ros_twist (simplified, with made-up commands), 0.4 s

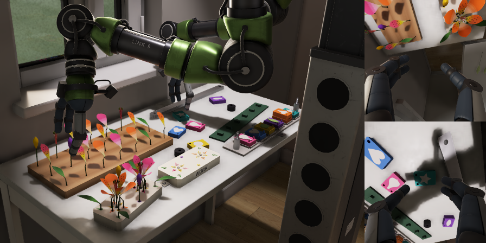R 484 -142 63, 0 0 -100, 93 -36 0, 63, tips 0 -41 145, 12 40 147, -12 40 147. L 317 422 192, 24 14 -96, -92 35 -18, 64, tips 0 41 146, 12 -40 147, -12 -40 147. Base. Camera -373 859 608, 59 -69 -43, -75 -66 4

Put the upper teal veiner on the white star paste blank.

right_twist: {linear: {x: -0.003, y: -0.003, z: -0.032}, angular: {x: 0.03, y: -0.01, z: 0.02}}
right_gripper: {position: 0.064}
right_thumb: {thumb_x: 0.000, thumb_y: 0.000, thumb_z: 0.000}
right_index: {index_x: 0.000, index_y: 0.000, index_z: 0.000}
right_middle: {middle_x: 0.000, middle_y: 0.000, middle_z: 0.000}
left_twist: {linear: {x: 0.000, y: 0.000, z: 0.000}, angular: {x: 0.00, y: 0.00, z: 0.00}}
left_gripper: {position: 0.064}
left_thumb: {thumb_x: 0.000, thumb_y: 0.000, thumb_z: 0.000}
left_index: {index_x: 0.000, index_y: 0.000, index_z: 0.000}
left_middle: {middle_x: 0.000, middle_y: 0.000, middle_z: 0.000}
cmd_vel: {linear: {x: 0.000, y: 0.000}, angular: {z: 0.000}}
